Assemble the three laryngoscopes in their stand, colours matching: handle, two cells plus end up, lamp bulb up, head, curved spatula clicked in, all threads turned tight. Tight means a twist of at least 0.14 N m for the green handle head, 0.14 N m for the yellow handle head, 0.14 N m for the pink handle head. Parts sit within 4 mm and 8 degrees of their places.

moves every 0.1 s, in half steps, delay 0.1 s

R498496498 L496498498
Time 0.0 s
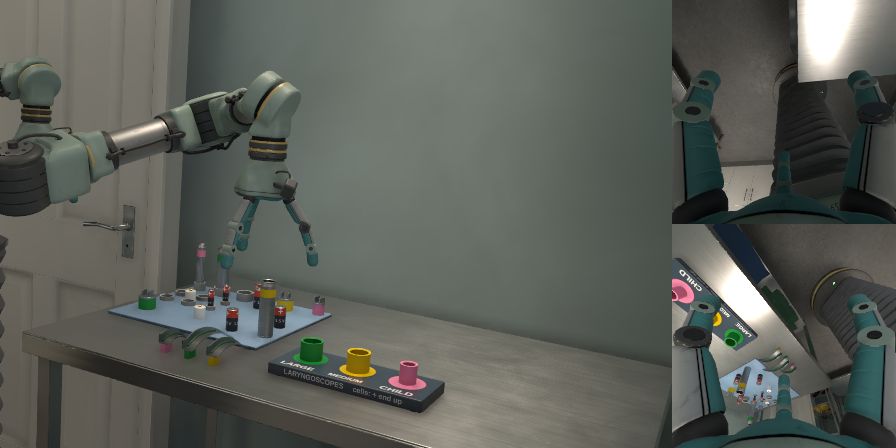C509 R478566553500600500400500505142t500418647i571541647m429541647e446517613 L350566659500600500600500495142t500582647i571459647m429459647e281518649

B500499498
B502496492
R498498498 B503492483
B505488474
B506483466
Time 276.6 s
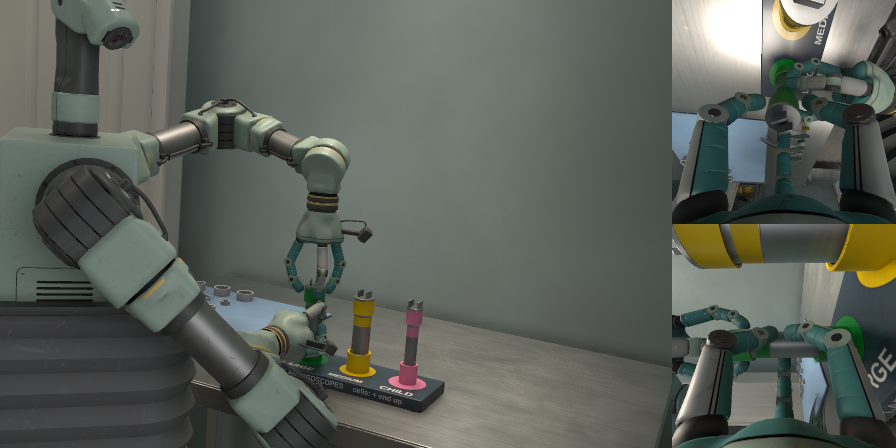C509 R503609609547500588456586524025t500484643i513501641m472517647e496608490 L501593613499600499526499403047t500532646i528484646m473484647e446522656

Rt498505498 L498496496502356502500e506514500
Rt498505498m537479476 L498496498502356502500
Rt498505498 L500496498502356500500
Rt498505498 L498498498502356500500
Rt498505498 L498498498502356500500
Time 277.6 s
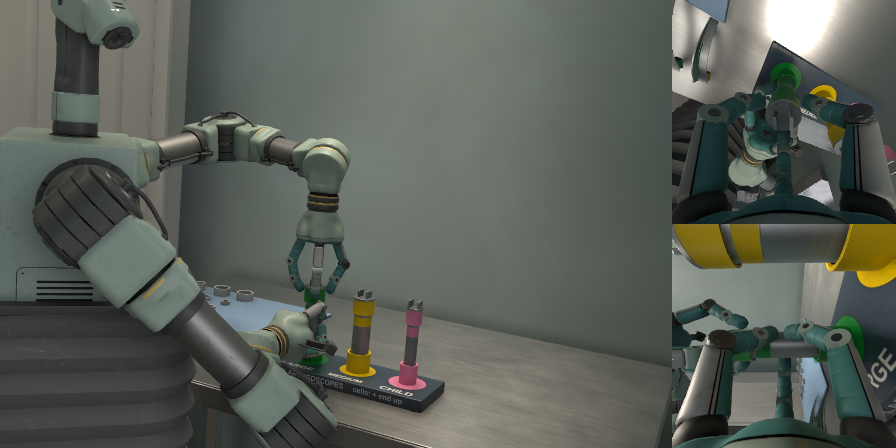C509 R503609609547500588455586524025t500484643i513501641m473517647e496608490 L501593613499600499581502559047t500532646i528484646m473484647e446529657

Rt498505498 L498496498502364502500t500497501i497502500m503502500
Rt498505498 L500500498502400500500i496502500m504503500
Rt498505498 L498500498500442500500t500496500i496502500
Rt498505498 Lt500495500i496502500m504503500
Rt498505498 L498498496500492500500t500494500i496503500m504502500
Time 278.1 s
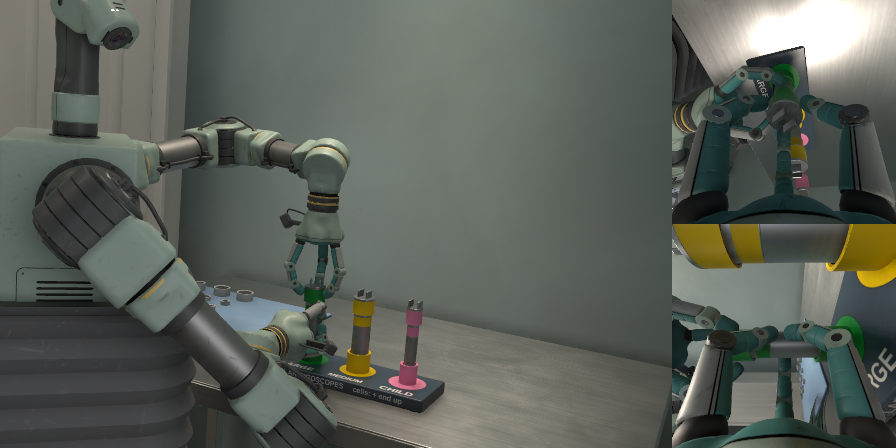C509 R503609609547500588455586524025t500484643i513501641m473517647e496608490 L501593613499600499515501599041t500529647i524486646m476486647e447531657

Rt498505498 Lt500500499i500501500m504502500
Rt498505498 Lt500497499i497502499m503502499
Rt498505498 Lt500493497i492504497m507504497
Rt498505498i483511494 L498498498t500489496i488506495m510506495
Rt498505498m536478476 L498498498500506500500t500491497i490505496m507504496
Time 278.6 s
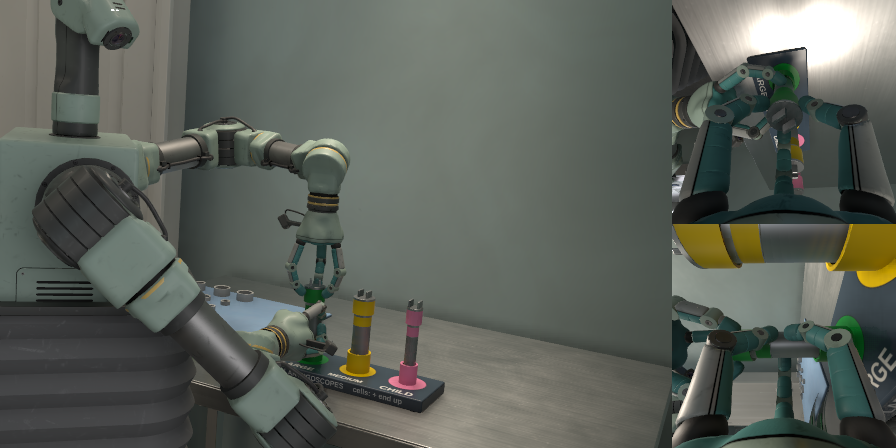C509 R503609609547500589455586524025t500484643i513501641m473517647e496608490 L501593613499600499511501599036t500527647i523487647m479488646e447531657

Rt498505498 L498498498500542500500m507504497
Rt498505498 L498498498500584498500
Rt498505498 L498498498500618498500i492506497
Rt498505498 L498498496498636498500
Rt498505498 L498498496498642498500
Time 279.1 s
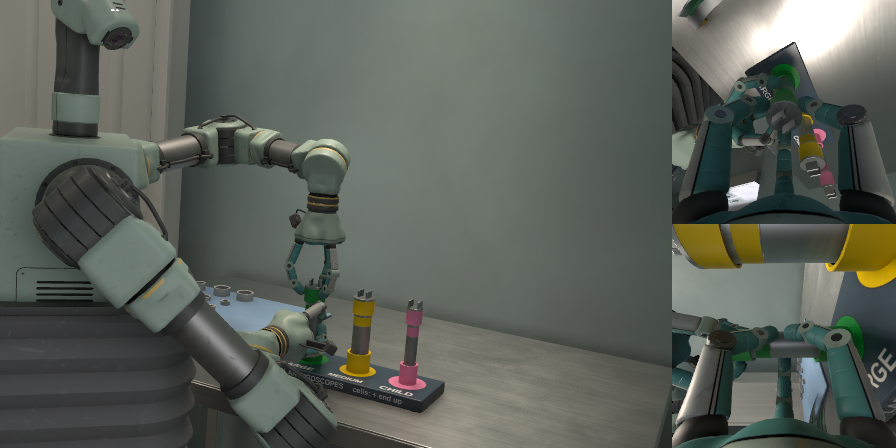C509 R503609609547500588456586524025t500484643i513501641m472517647e496608490 L501593613499600499551501586036t500526646i522486646m478488646e447530657

Rt498505498 L498496496498642500500
Rt498505498 L498498498500644498500i491507496m509504496
Rt498505498 L498498498500644498500
Rt498505498 L498498498500644498500i490507496m509505497
Rt498505498 L498498496500644498500
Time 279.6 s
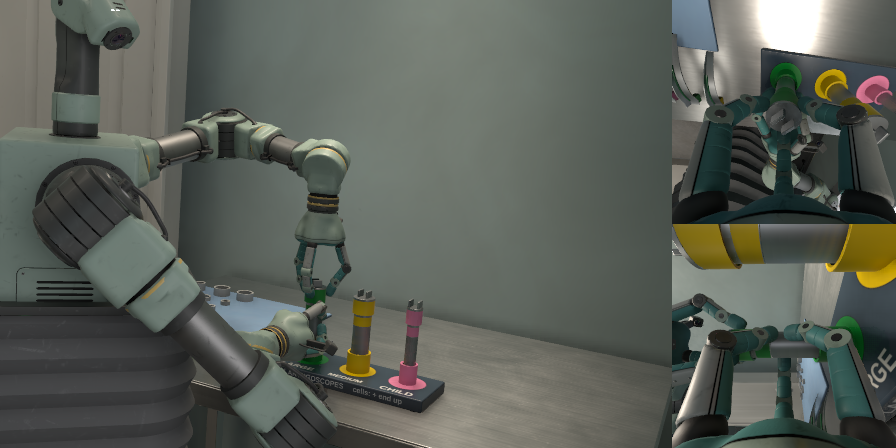C509 R503609609547500588456586524025t500484643i513501641m472516647e496608490 L501593613499600499600501497036t500526646i523486647m479487646e446526657

Rt498505498 L498496496500644500500t500492497m509506496
Rt498505498 L498496496498644500500i489508495m510506496
Rt498505498m537479476 L498498498498644500500
Rt498505498 L498498498498644500500
Rt498505498 L498498498500644498500t500492498i489509495m511507495
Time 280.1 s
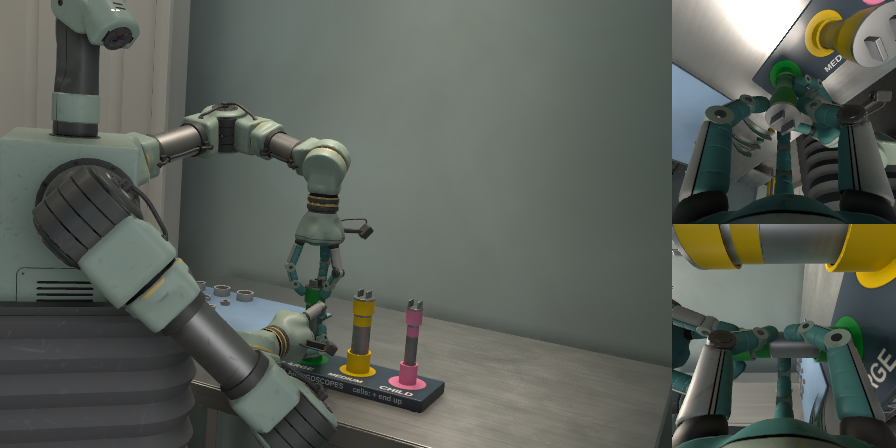C509 R503609609547500588455586524025t500484643i513502641m472516647e496608490 L501594613499600499563500422035t500525646i523486647m478487647e446523656

Rt498505498 L498496498500644498500i488509494m512507494
Rt498505498 L498496496500644498500t500491497
Rt498505498 L498498496500644500500m513507494e505480490
Rt498505498 L498498496500644500500
Rt498505498 L498498498500644500500
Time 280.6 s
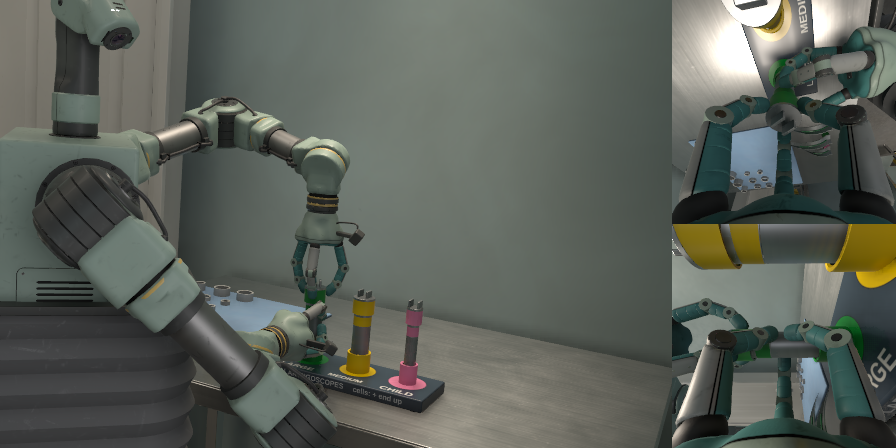C509 R503609609547500588455586524025t500484643i513501641m472517647e496608490 L501594613500600499472499404035t500525646i522486646m477488647e446520655

Rt498505498 L498496498498644498500i490511495m514505494
Rt498505498 L498496498498644498500
Rt498505498 L498496498498644498500i492512495m518502493
Rt498505498 L498496496500638498500t500493498i495510497m512503496
Rt498505498m537478475 L498496496500602500500t500498499i499504499m504500499
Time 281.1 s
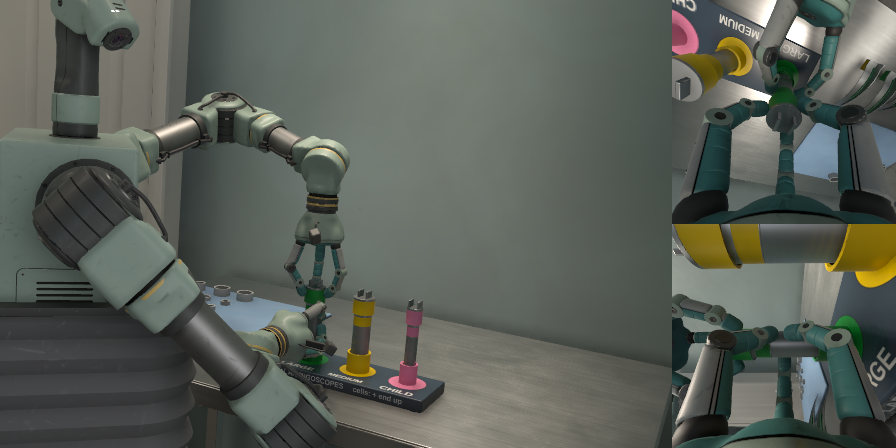C509 R503609609547500588456586524025t500484642i513501641m472517647e496609490 L501594613500600499405499468035t500525646i519483645m476491646e446518654

Rt498505498 L498494496500560500500t500501500i500501500m500498500
Rt498505498 Lt500503500i502500500m499496501
Rt498505498 L498496498500510500500t500503500i503499500m499496500
Rt498505498 L498496498t500504500i503498500m499497500
Rt498505498 Li502499500m499497500
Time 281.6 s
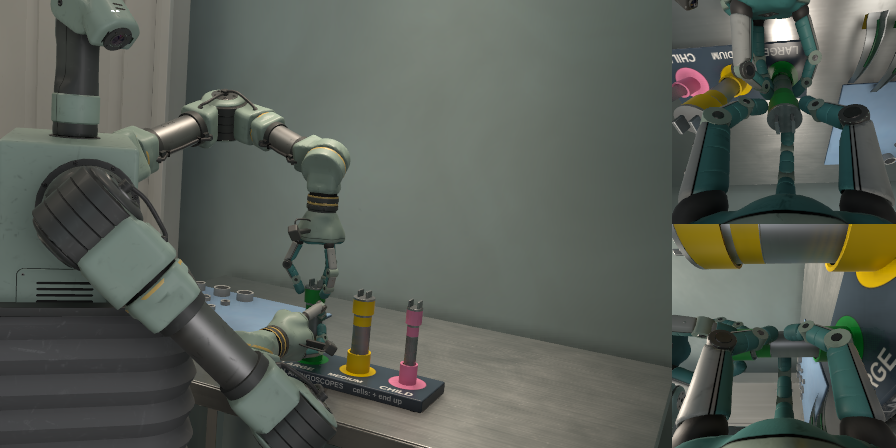C509 R503609609547500588456586524025t500484643i513501641m473517646e496608490 L501593613499600499400499503041t500528646i522483646m472489647e446516654

Rt498505498
Rt498505498 Li501500500
Rt499504498i487505495m529482483 L498498498500496500500i502501500m500498500
R498498498t500501500i496501499m511493497 L498494498500484500500t500501500i503502501
Rt500499500i501500500m499500500 L498488498502468500500m501498500
R496498496t500498500i502502500m499501500 L498478498502456500500
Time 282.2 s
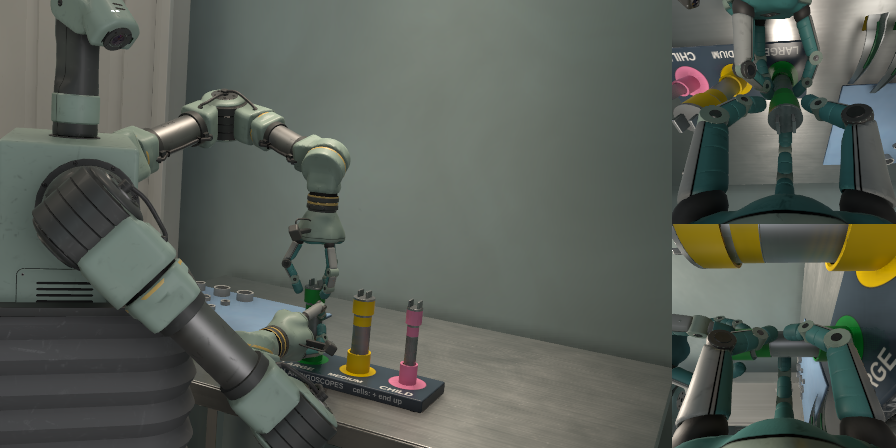C509 R503609609547500588455586524025t500483643i513501641m472517647e496608490 L501593612499600499400499499046t500531646i526483646m472486647e446516654

R496496494t500497500i504503501m498502500 L498468498502452500500i501501500
R496496494t500496501i505503501m498502500 L498458498500464500500m500499500
R495496492t500482503i516512504m490506500 L498450498500478500500
R491496483t500478503i516513504m492504499 L498440498
R486496473t500484502i514513503m496501499 L498436496
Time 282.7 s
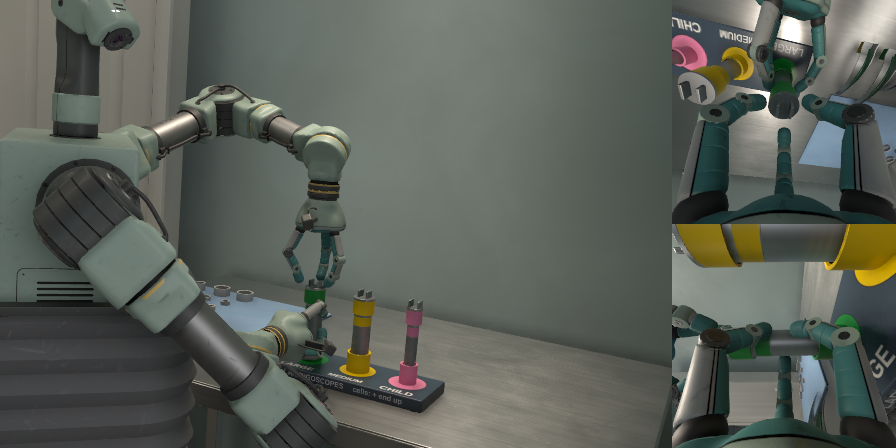C509 R502609608547500589456586523046t500471645i523508644m465521647e496609489 L501587613500600499403499475047t500532646i527484647m472484647e445514653

R479496458t500492501i507508502m502498500 L498448496
R474498444t500499501i504504501
R471498426i502502501m503498500e498506436
R472498406t500501500
R482496385t500501500i501501500
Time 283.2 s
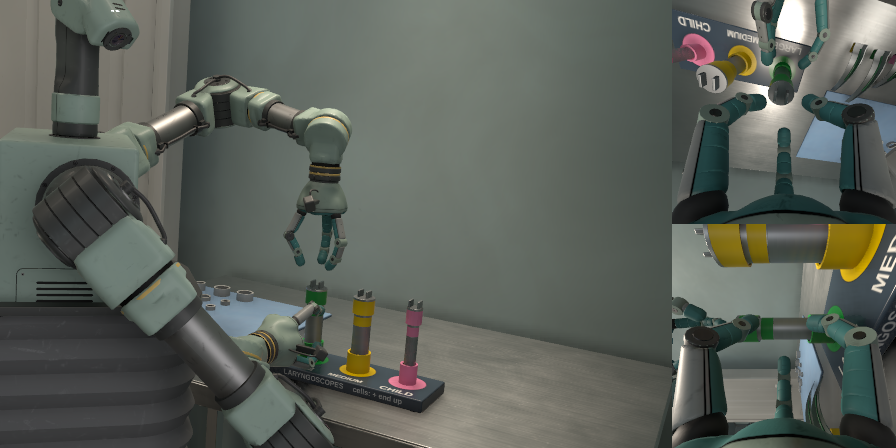C509 R498609599547500589456586523062t500460647i533519647m466520647e495610482 L501579613499600499403499474047t500532646i527484647m472484647e443510652

R495498369
R507496364
R511496370e501468368
R508496406
R504496446
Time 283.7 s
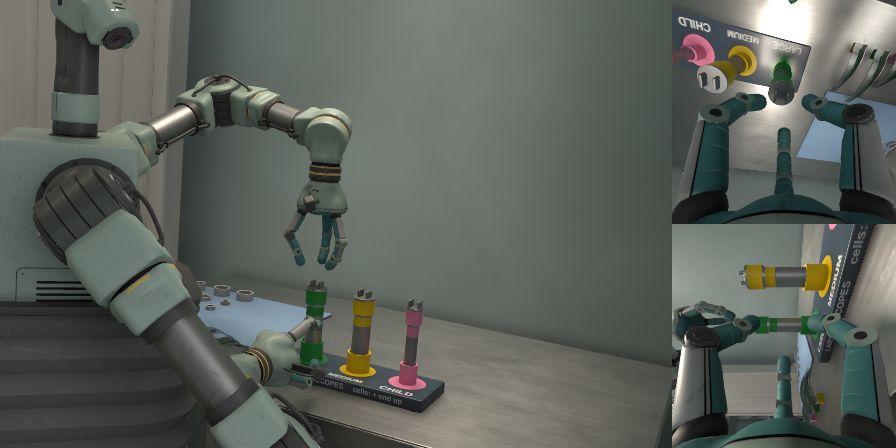C509 R498609574547500588456586523062t500461647i534519646m466520647e494608459 L501579612499600499403499474047t500532646i527484647m472484647e444510653

hold
hold
hold
hold
B500499501
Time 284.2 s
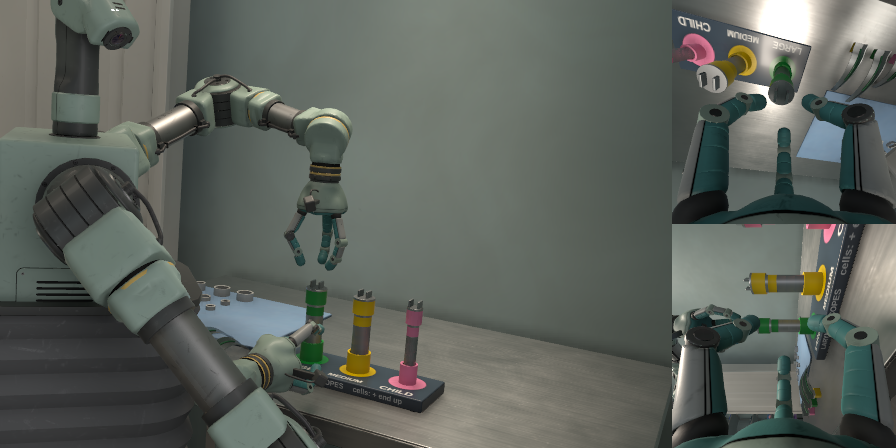C509 R499609570546500589456586523062t500461647i534519646m466520647e494606452 L501579613499600499403499474047t500532646i527484647m472484647e444510652

B500493508
B500481522
B500467538
B501455551
B501446561
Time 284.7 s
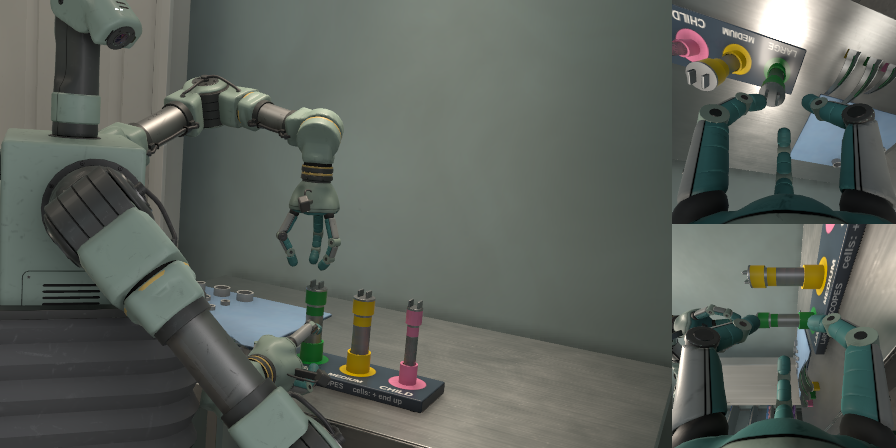C509 R497609570540500592454587520062t500461647i534519646m466520647e501606450 L496580612500600498406499467047t500532646i527484647m472484647e438509647

B502440567
B502439570
B502441568
B502447562
B502455552
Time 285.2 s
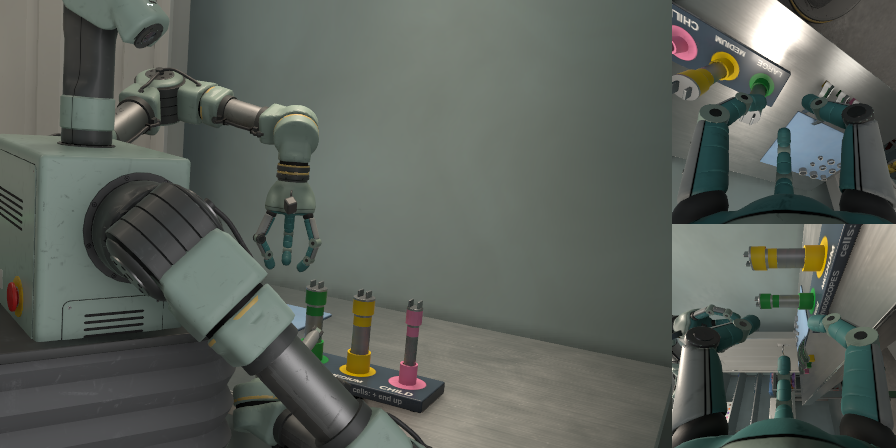C509 R497609560516500599450586509062t500461647i534519646m466520647e527606447 L485579601500600499416499445047t500532646i527484647m472484647e420510624

B501466540
B500479525
hold
hold
hold
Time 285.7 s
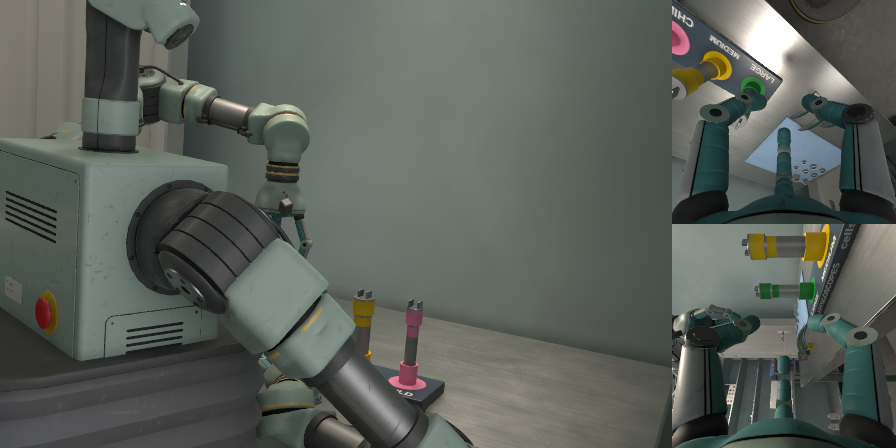C509 R497609557506500600450586503062t500461647i534519646m466520647e541606449 L482579597500600499422499437047t500532646i527484647m472484647e412510610

hold
hold
hold
hold
hold
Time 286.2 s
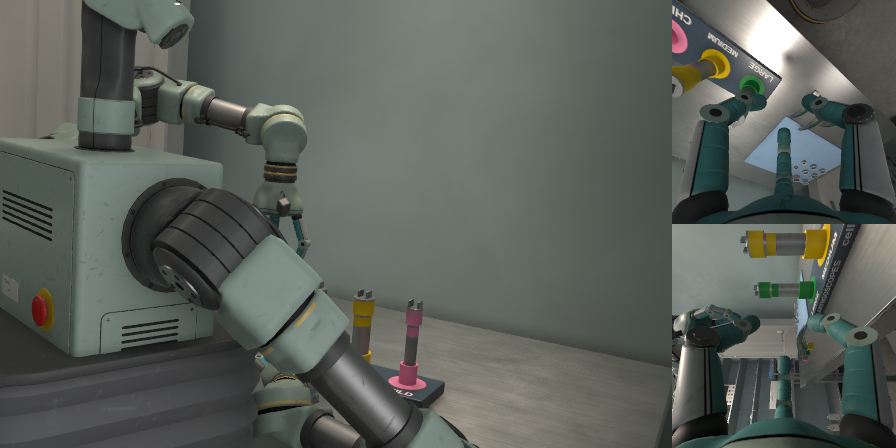C509 R496609558506500600450586503062t500461647i534519646m466520647e541606449 L481579597500600499422499437047t500532646i527484647m472484647e412510611

hold
L477492510500490496500
L456490521502478494500t500496500i496502500m504502500
L432506533503466490500t500489500i490506500m511506500
L413526542505458488500t500501500i501500500m499500500
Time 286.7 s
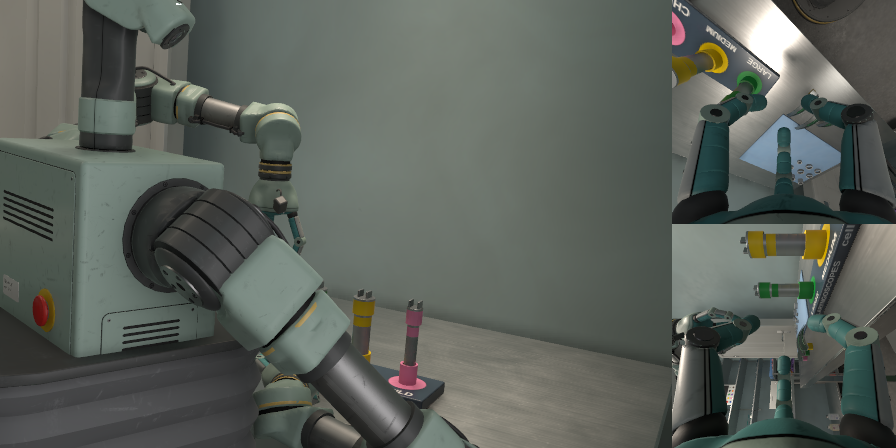C509 R496609558506500600450586503062t500461647i534519646m466520647e541606449 L478579599502600500426501432043t500529646i525485647m474485647e409510611

L403546548505452486500i504498500m497498500
L398556551507450484500
L398560551507448486500
L398560551509448487500t500496500i495502500m505503500
L400560549509448489500t500489501i489506500m510506500
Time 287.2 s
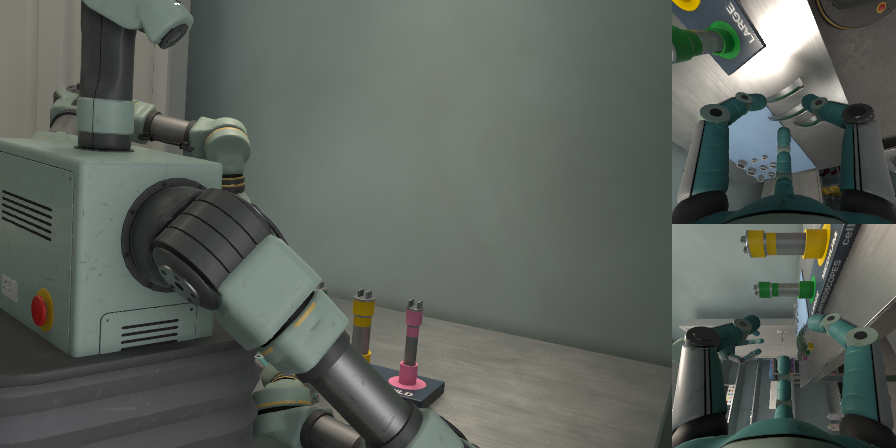C509 R496609558506500600450587503062t500461647i534519646m466520647e541606449 L459588610510599505452510413047t500532646i527484647m473484647e386519613

L400560549511450489500t500489501
L400560549513450489500t500495500i495503500
L400560549513450489500t500497499i497502499m504502499
L403562548513448491500m501501500
L409564544513450493500t500498500i499501500
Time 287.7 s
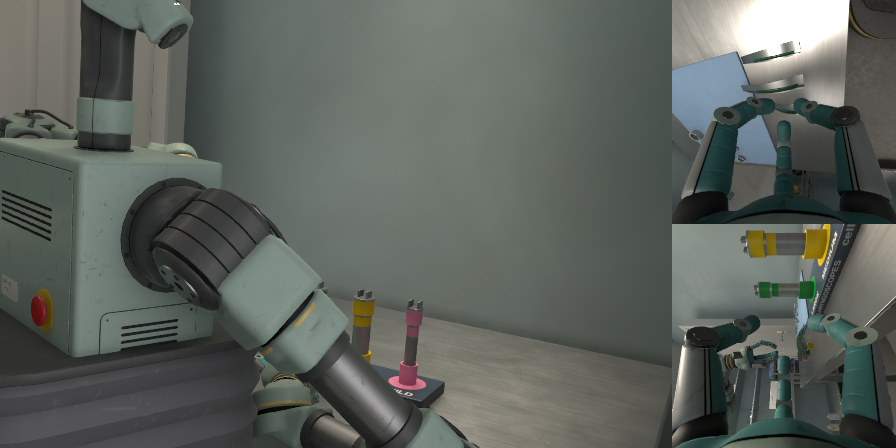C509 R496609558506500600450587503062t500461647i534519646m466520647e541606449 L440600620515597517486519403024t500521647i517490647m483490647e363534609

L430566533510460495500
L457562519508472497500
L479544509
L492524501
hold
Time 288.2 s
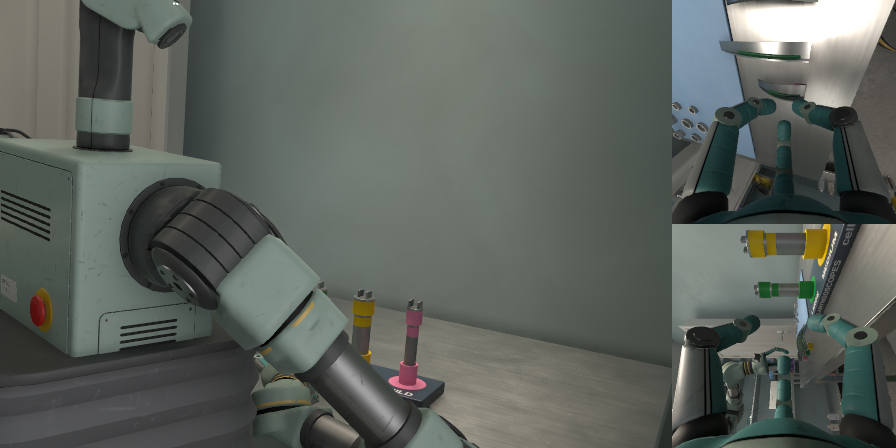C509 R496609558506500600450586503062t500461647i534519646m466520647e541606449 L429613626513596525508524403022t500519647i517491647m483491647e353543604

hold
hold
hold
L498510496502500500500
L498524494504502498500
L496536494
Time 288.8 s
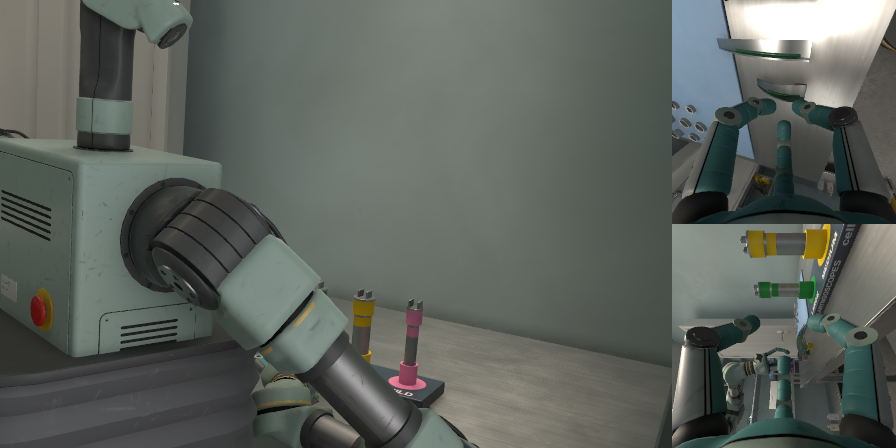C509 R496609558506500600450587503062t500461647i534519646m466520647e541606449 L429613626513596526509525403022t500519647i517491647m483491647e352543604

L496538494504502498500
L496536494
L496532496
L498526496
L498520498t500496500i496502500m505502500
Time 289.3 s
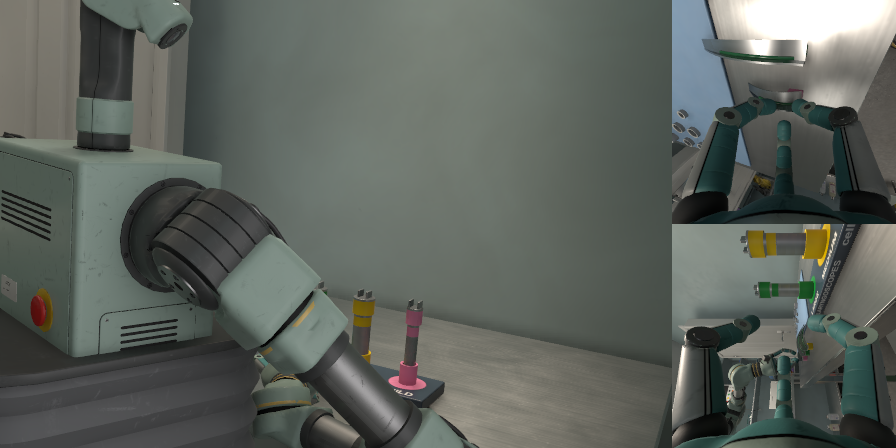C509 R496609558506500600450587503062t500461647i534519646m466520647e541606449 L428621626514595527508527404022t500519647i517491647m483491647e353544604

L500514498t500495500i495503500m505503500
L500508498t500495500i495503500m506503500
Lt500495500i495503500m506503500
Lt500495500i495503500m506503500
Lt500495500i495503500m506503499
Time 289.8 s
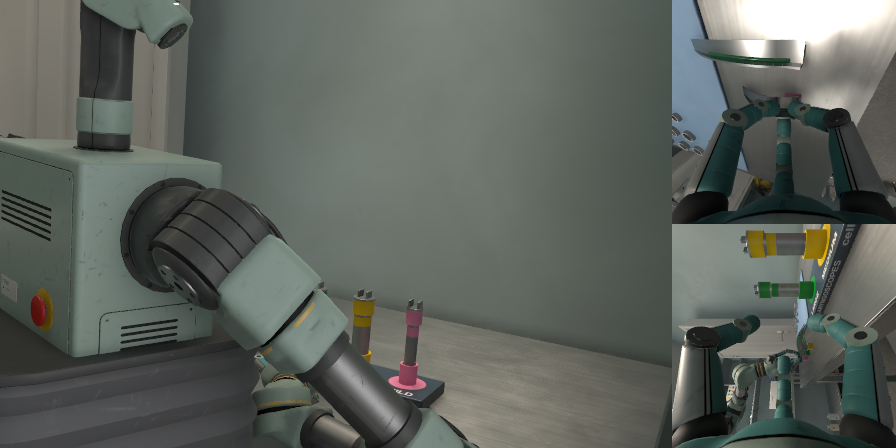C509 R496609558506500600450586503062t500461647i534519646m466520647e541606449 L428624626514595528508527404010t500513647i511493647m489494647e354544604

Lt500495500i494503499m502501499
Lt500498499i497501498m504502498
Lt500486492i481510487m520512486
L500494496t500475481i468517471m535521468
L500476496t500468473i462521458m541524453
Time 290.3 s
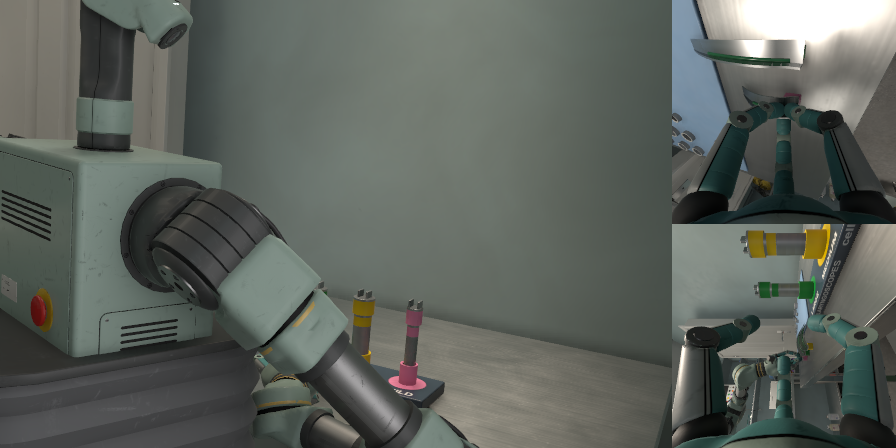C509 R496609558506500600450586503062t500461647i534519646m466520647e541606449 L428624626514595528508527404000t500508646i506498646m493495647e354544604

L504452494m540524455
L519422491502498500500m539524456
L539400485t500470476
L570392475502498502500e562464534
L592396466502496502500
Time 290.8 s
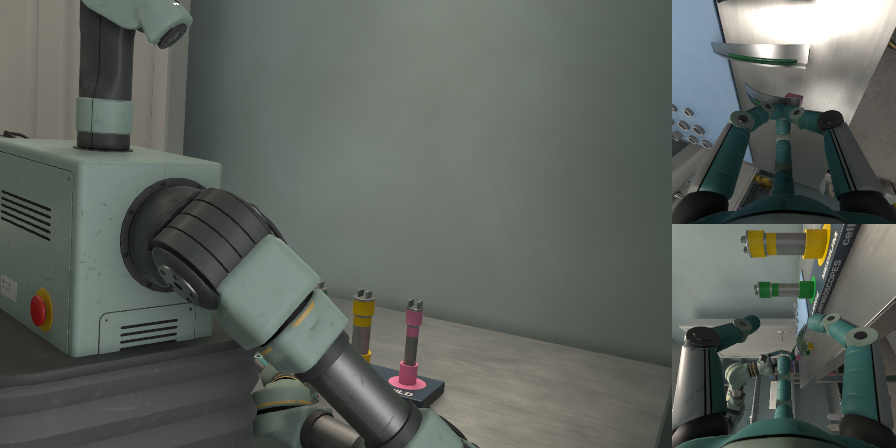C509 R496609558506500600450587503062t500461647i534519646m466520647e541606449 L430615625514595528509527404000t500506644i506498645m494495646e354543605

L611408459
L621416456502496502500
L625420454502496500500
L627422454502496500500
L627424453502496500500
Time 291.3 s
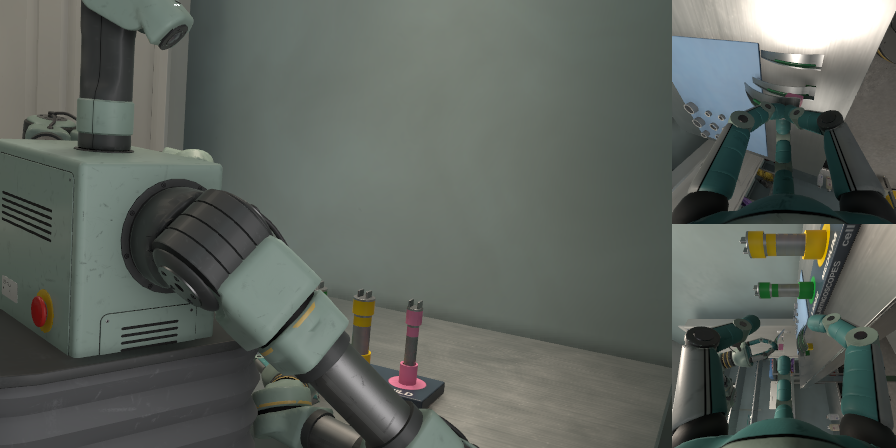C509 R496609558506500600450586503062t500461647i534519646m466520647e541606449 L451597619512595530510528405000t500506644i506498645m494495646e375532613

L627424453
L627424454502496500500
L627424454
L625424454502496500500
L627424453
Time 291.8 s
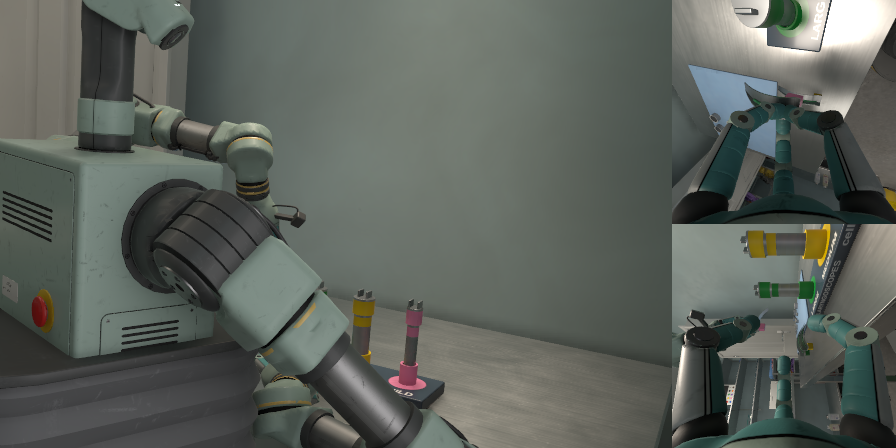C509 R496609558506500600450586503062t500461647i534519646m466520647e541606449 L476583611510595531513529405000t500506644i506498645m494495646e403520615

L627424453502496500500
L627424453
L625424454502496500500
L625424454502496500500
L625426454
